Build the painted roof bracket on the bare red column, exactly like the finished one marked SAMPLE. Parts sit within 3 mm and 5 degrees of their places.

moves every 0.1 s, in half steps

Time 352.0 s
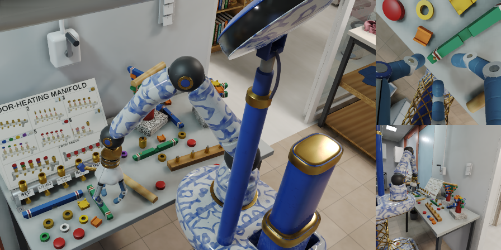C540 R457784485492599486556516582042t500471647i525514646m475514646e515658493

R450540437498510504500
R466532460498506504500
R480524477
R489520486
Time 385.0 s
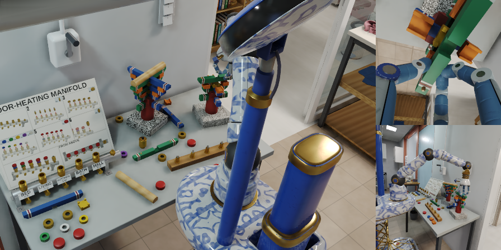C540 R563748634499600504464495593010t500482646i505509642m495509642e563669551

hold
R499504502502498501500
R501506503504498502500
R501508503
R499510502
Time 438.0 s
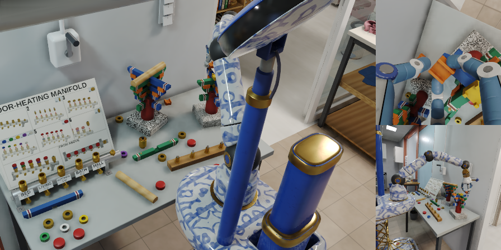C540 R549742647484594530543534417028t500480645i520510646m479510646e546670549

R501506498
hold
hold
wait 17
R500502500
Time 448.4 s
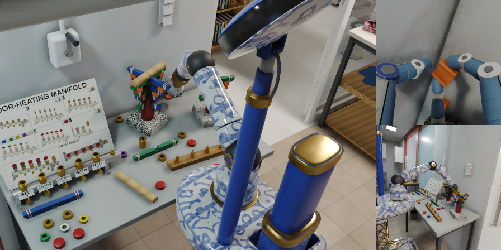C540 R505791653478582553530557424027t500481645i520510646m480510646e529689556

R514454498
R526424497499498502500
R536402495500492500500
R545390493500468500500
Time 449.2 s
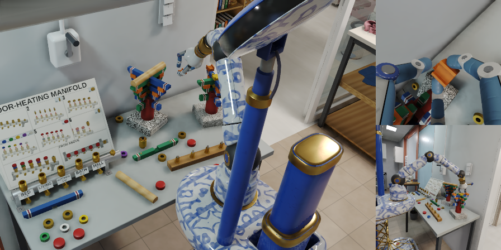C540 R519752649455583533566556450027t500481645i520510646m480510646e548671551

R539418483500422500500
R540426472500424500500
R542434462500424500500
R546448445500424500500
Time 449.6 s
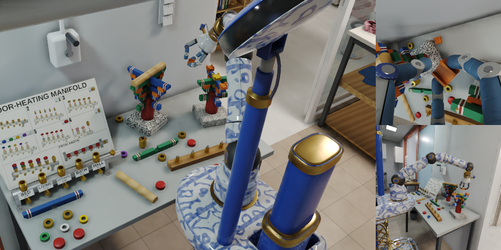C540 R527737642445583506583555491027t500481645i520510646m480510646e558675556

R549468430497424501500
R547500425497432501500
R541530433498444499500
R526540450498464499500
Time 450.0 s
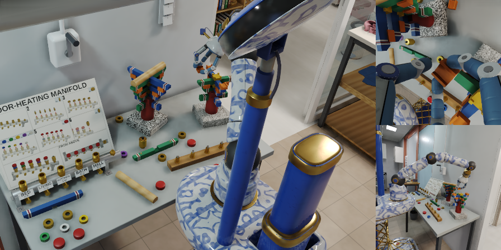C540 R536738626449584481579555527027t500481645i520510646m480510646e563676557

R515536474497482501500
R507524490
hold
hold
hold
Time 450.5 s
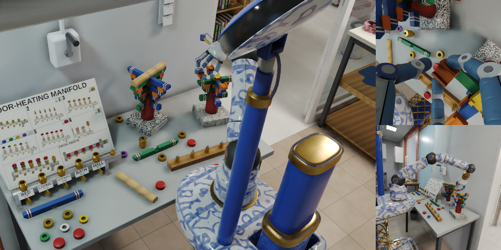C540 R537742624449583478578555530027t500481645i520510646m480510646e564677557

hold
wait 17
R498506499499500497500
R498510499500500496500
R498512499500500496500
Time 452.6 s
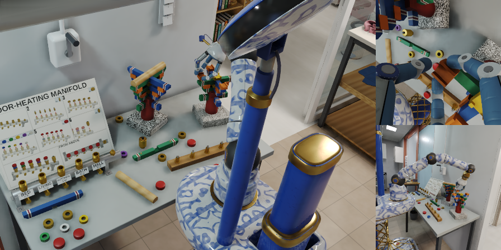C540 R537743624451584478579554530027t500481645i520510646m480510646e563677558

R501510498
R502510501
R502508501
R500510500
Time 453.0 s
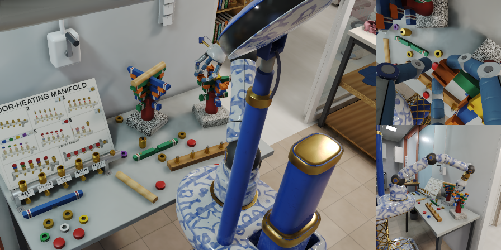C540 R537745624451584478579553530027t500481645i520510646m480510646e563677558

R500508500
R500506500
hold
hold
hold
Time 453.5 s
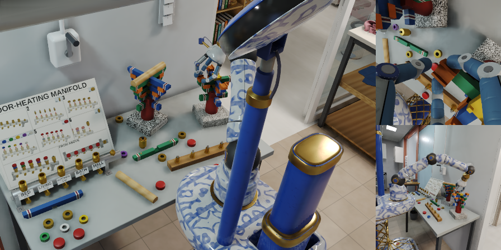C540 R537746624451584478579553530027t500481645i520510646m480510646e563677558

hold
hold
hold
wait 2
R498500499t500499500
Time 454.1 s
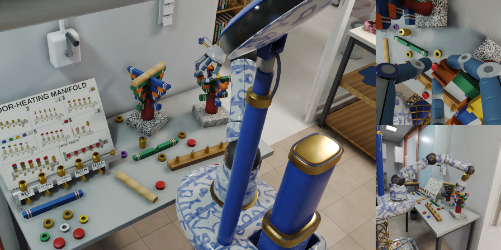C540 R537746624451584478579553530027t500481645i520510646m480510646e563677558

Rt500496500i499501499m501501499
R498500499t500493501i502503500m498503500
Rt500492501i504504500m496504500
hold
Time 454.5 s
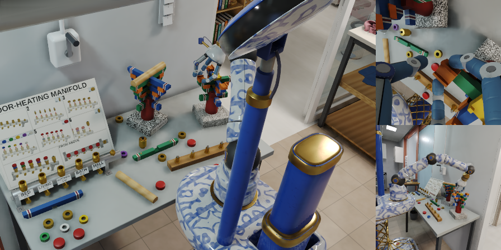C540 R537746624451584478579553530036t500474646i523513646m477513646e563677558

hold
hold
hold
R500480500
R500460500500496500500
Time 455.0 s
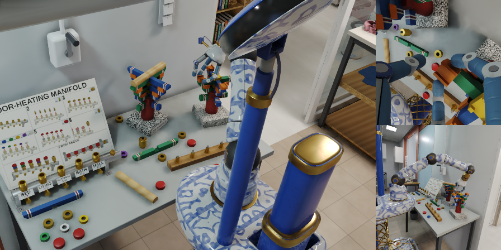C540 R537744624451584478579553530040t500472646i524514646m476514646e563677558

R500460500507480494500
R498474499514464489500t500502500i498499500m502499500
R496484500521450488500t500508500i493496500m507496500
R496490498526440488500t500507500i495497500m505497500
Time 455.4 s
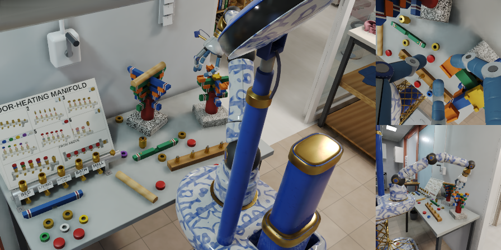C540 R537738624462589476572545553036t500474646i523513646m477513646e560677558

R498492499529436490500t500503499i496498499m504498499
R496492498531436490500t500501500i499499500m501499500
R497492496531436495500t500504500i496498500m504498500
R497492496531436499500t500503501i497498501m503498501
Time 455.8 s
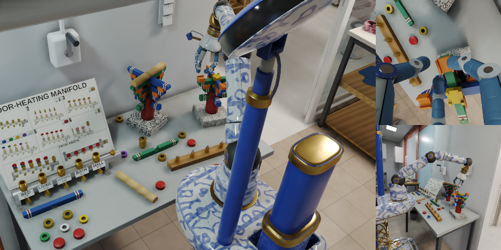C540 R537736624478596482541525588026t500479646i519511646m481511646e556672554

R499492497531438504500t500504500i496498500m504498500
R498492495532438507500i498499499m502499499
R499494493531436510500t500504499i496497498m504498498
R499494493529436514500t500501499i498499499m502499499
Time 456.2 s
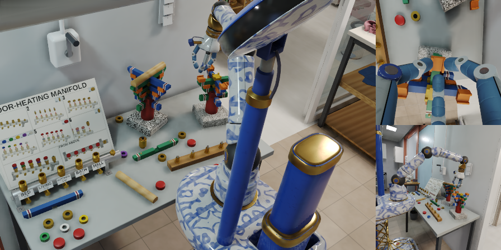C540 R536734623480598493501507600019t500483646i515509646m485509646e558664546

R499496493525438516500t500502499i497498499m503498499
R499496493524436520500
R499498493522436524500
R499500493518436526500t500501500i499499500
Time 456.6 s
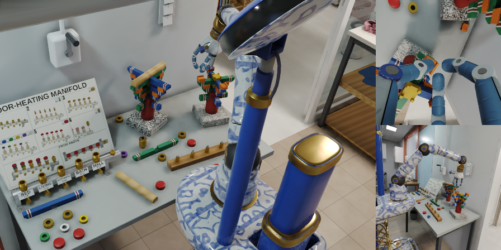C540 R536733622467595499451484586013t500485645i512507645m488507645e564661542

R498500490516436527500t500498501i503502501m497502501
R498500490511440528500t500501500i499500500m501500500
R500500496507462519500t500498501i502502502m498501502
Ri501501501
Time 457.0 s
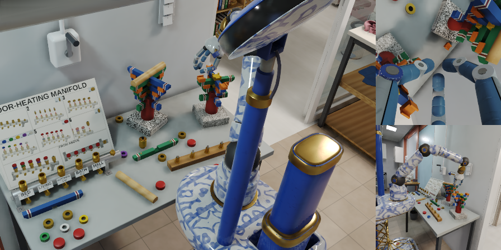C540 R535733620453588492427467559014t500485646i513507645m487507645e571664545

hold
hold
B501500500
B506499500
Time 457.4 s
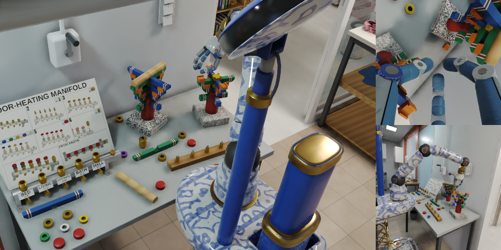C540 R535733620453588491426466559017t500483646i514508646m486508647e571664545

B516498500
B526496500
B531496500
R500502500 B531496500
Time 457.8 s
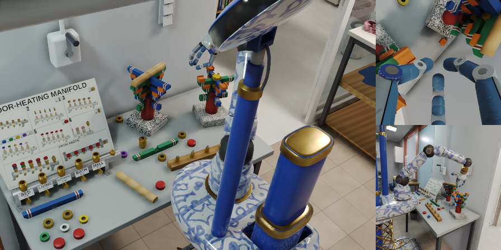C540 R530733629453588491426466559017t500483646i514508646m486508647e566664554

B526496500
B517497500
hold
hold
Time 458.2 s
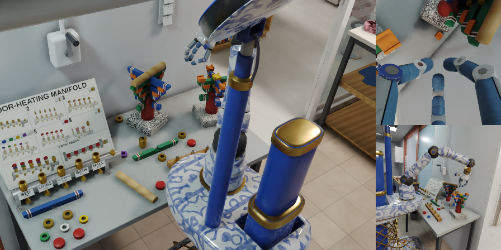C540 R526733635453588491426466559017t500483646i514508646m486508647e562664560

hold
hold
hold
hold
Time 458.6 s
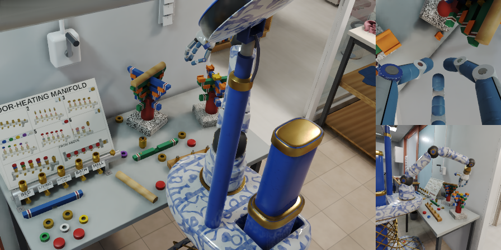C540 R526733635453588491426466559017t500483646i514508646m486508647e562664560

R489506504520476505500
R479514508538454509500
R474518508544444510500
R472522511545442508500
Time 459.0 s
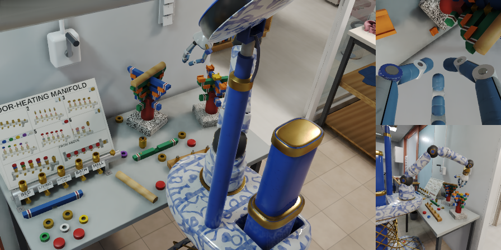C540 R523735636450587497416453529017t500483646i514508646m486508647e564663559

R469528514544442505500
R465534512543440503500
R463540513542440500500
R461548517541440497500
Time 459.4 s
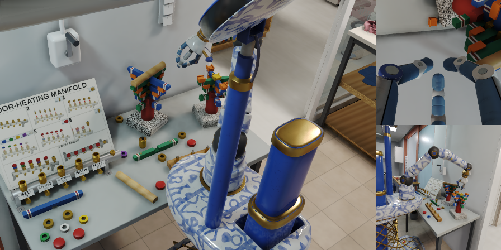C540 R515742639449586501417451475017t500483646i514508646m486508647e565666562

R459556520540440495500
R459562520540440490500
R459574520536442489500
R465588519528448487500
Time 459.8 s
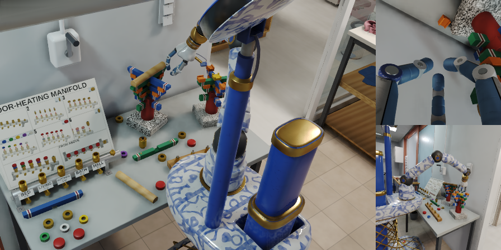C540 R507756644454589503436469430017t500483646i514508646m486508647e562673569

R473598514514460489500
R482602505500472491500
R482602491490482493500
R475598479483490494500
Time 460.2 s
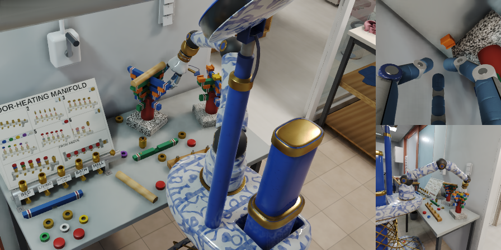C540 R502777644460591494453474416017t500483646i514508646m486508647e557687579

R465582470484496492500
R459566470488498492500
R465544477494500493500
R476526484496500494500
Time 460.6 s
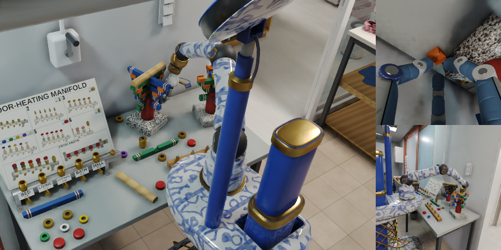C540 R495791638465592485453468417017t500483646i514508646m486508647e550696583

R488510492
hold
R500502500
hold
hold
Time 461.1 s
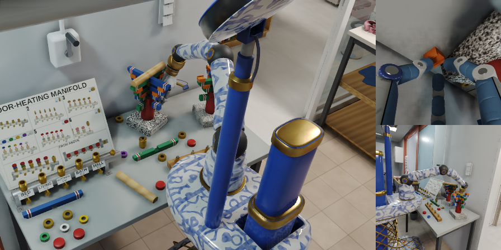C540 R493792637466593484453468418017t500483646i514508646m486508647e548697583

R500506500
R498510499
R498512499
R498512499
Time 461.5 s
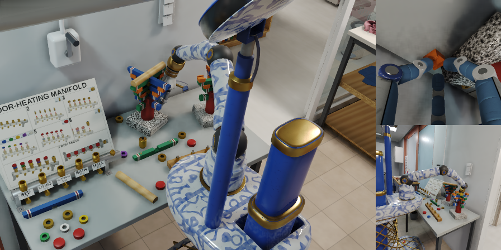C540 R493794637466593484453468418017t500483646i514508646m486508647e548698583

R497512501
R496512500
R496512498
R498512499
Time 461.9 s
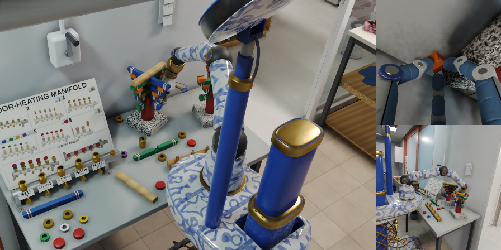C540 R492796637466593484453468418017t500483646i514508646m486508647e547700584

R500514500
R500514500
R500512500
R500510500
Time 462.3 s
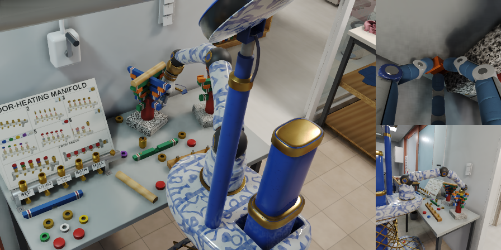C540 R492799637466593484453468418017t500483646i514508646m486508647e547701584

R500510500
R500510500
R500510500
R500508500
R500500500
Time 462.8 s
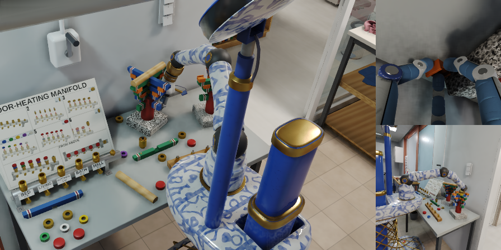C540 R492800637466593484453469417017t500483646i514508646m486509647e547702585

hold
hold
hold
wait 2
R501504498499500502500
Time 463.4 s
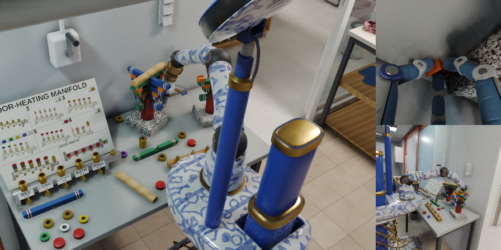C540 R492800637466593484453468417017t500483646i514508646m486508647e547702584

R503508499
R509508500503502499500
R516506503504502495500
R524506505506502492500
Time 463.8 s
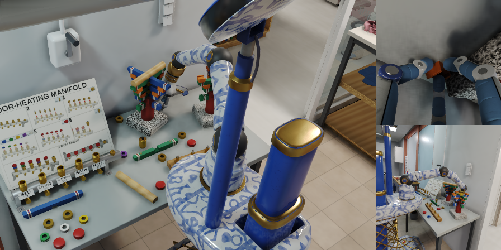C540 R494800638467593486452470417020t500483646i514508646m483511648e548701584

R529506509507502490500
R531504508505504489500m504495498
R531506508505504489500m505494497
R533506509506504487500m506493497
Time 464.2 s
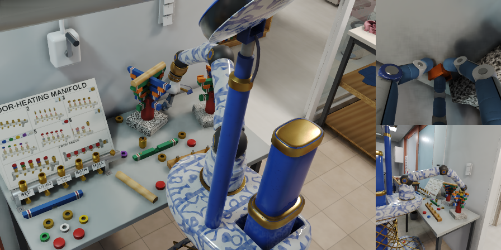C540 R500800640472596491449477417020t500483647i514508646m483512648e549698583

R533506509505506485500m506492497
R531506508503506484500m506492497
R531506508503506484500m507491497
R531506508501508483500
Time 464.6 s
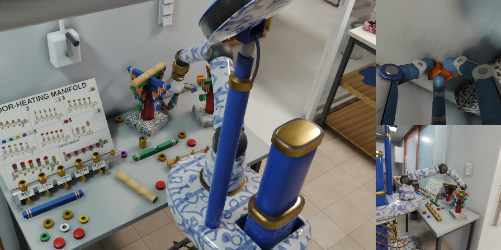C540 R507799641481598495443485419017t500483647i514508646m486509646e547695582

R532506507502510481500m505493498
R531506508503512479500m504494499
R531506508504514478500
R531506508502516477500m501497500
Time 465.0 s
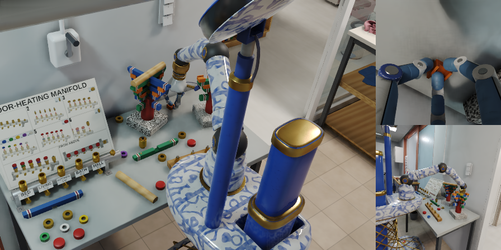C540 R513799643495600498435495424013t500483647i514508646m490504644e543693580

R531504506501516474500m499498501
R526504506502516477500m497500502
R522504506503516479500m496501502
Rm495502503
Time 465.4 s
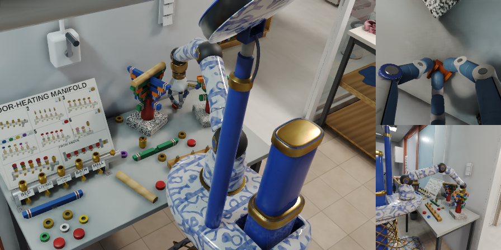C540 R519798644509600500427507432013t500483647i514508646m490504644e537693579

R506506501501504494500m495503503
R503498499m494503503
R503490499m493504504
R500480500m494504503
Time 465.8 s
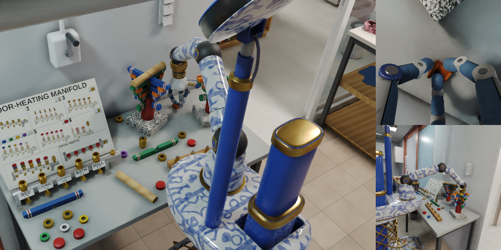C540 R519797644510599500426508433017t500483647i514508646m485507647e536692579

R500472500m498502501
R500472500m501501499
R500478500m502500499
R500488500m502500499
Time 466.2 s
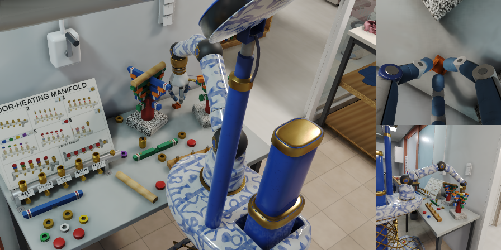C540 R519791644510599500426508433018t500483647i514508646m485509647e537689577

hold
hold
hold
R488504503504520506500t500494500i505503500m495502500
R476506504508542515500t500489500i510506500m490505500
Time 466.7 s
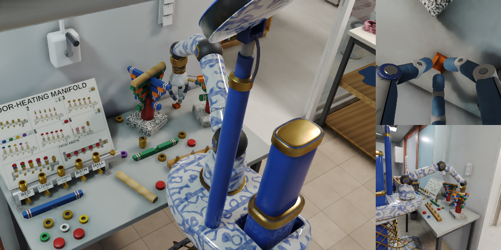C540 R517792645507600501420507441022t500480647i516509646m484509647e537689577

R477508502508556515500t500489500i510506500m490506500
R487506498506562512500
R498504495501564507500
R507500494498566504500
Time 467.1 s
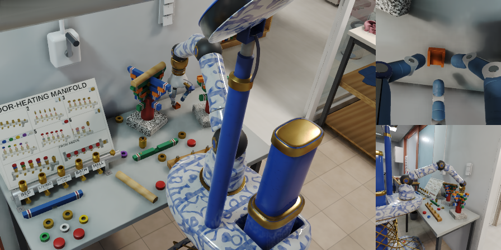C540 R515793644501600503402502482041t500471647i524514646m475515647e536687576

R508500493497566501500
R506500492496566500500
R506500492496564500500
R505502494496564500500
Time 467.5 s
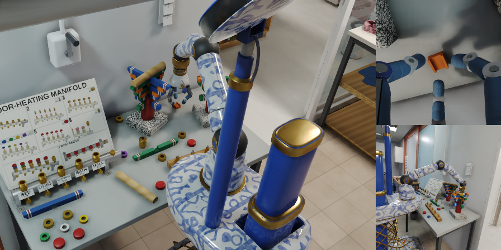C540 R516792643501600500405501530041t500471647i525515646m475515647e533687575

R502502496497566501500
R501502498499566502500
R504502500499564502500
R508502502499560502500
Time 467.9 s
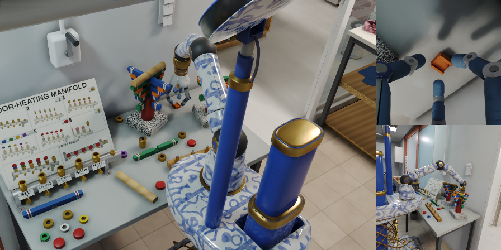C540 R517792642500600500429500571041t500471647i525515646m475515647e531687574

R507502503501538503500
R504500502502514501500
hold
hold
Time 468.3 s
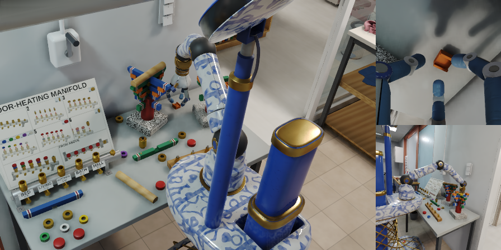C540 R518792643499600500438499578041t500471647i525515646m475515647e531687574

R500514500498498499500
R500526500498496499500
R502534501
R502532501
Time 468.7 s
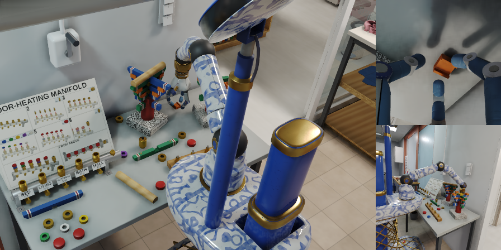C540 R518797643500600499437500577041t500471647i525515646m475515647e530690576

R500526500
R500520500t500503500i498499500m503498500
R500512500t500508500i493496500m508495500
R500506500t500502500i499499500m502498499
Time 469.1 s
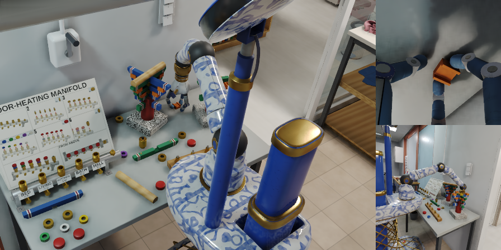C540 R518801643500600500436500577033t500476647i522513647m479512647e530692577

Rt500503499i495497499m505497498
Rt500502499i496498498m504498498
Rt500504499i495497499m505497499
hold
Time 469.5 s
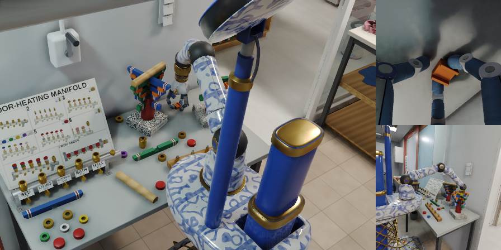C540 R518801643500600500436500577029t500479646i521511646m480510646e530692577

Ri496498499
hold
R500496500
R500490500
